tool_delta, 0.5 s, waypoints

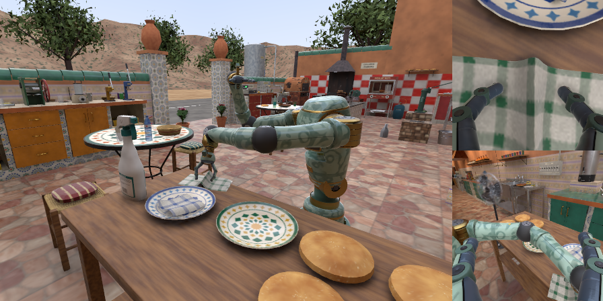R 64 -5 990, 16 7 -98, -99 -2 -16, 83, tips 0 -50 96, 0 49 97. L -77 340 797, -13 86 -49, -96 0 26, 47, tips 0 32 97, 0 -26 97. Camera 1167, 0 28 96, 100 0 0

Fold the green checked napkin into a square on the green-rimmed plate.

R500500500500500500500 L491502495500500500482t500490499i500516497
